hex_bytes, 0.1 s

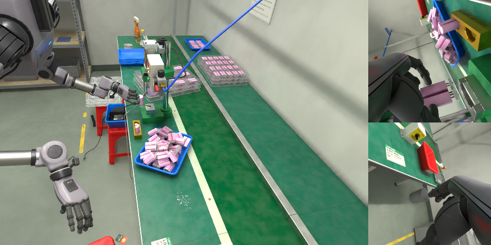R -299 741 406, -11 90 -43, 87 -12 -47, 96, tips 15 -12 123, 26 105 124, 5 106 125, -16 106 122, -40 102 103. L -203 762 1178, 92 31 24, -29 11 95, 22, tips 16 -21 109, 23 -71 110, 5 -45 63, -12 -43 56, -28 -40 51. Base. Camera 912, 5 61 79, 100 -8 0

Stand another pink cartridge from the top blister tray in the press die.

800800800800800800000800800800800800800800800800800800800800800800800800800800800800ECB800800800800800800800800800800800800800800800800800800
